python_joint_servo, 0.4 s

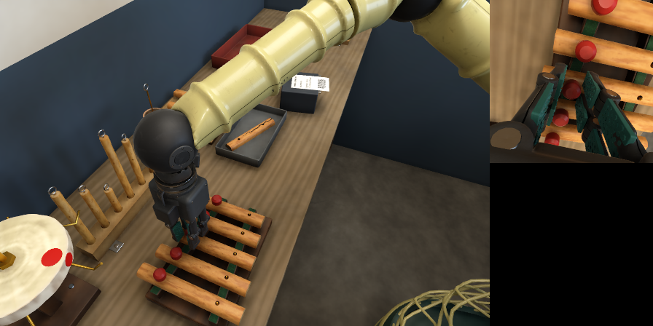R joints 123 15 55 81 127 73 156, 833 10 82, 0 1 -100, -96 27 1, 24. Torso joints 403. Base. Camera 667 278 592, 14 -66 -73, -98 -21 0
arm.servo_j([2.138, 0.270, 0.959, 1.409, 2.216, 1.280, 2.716])
arm.gripper.move(0.024)
torso.move(0.403)
base.move(0.000, 0.000, 0.000)

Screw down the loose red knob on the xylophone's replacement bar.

arm.servo_j([2.107, 0.290, 1.015, 1.406, 2.169, 1.317, 2.384])
arm.gripper.move(0.023)
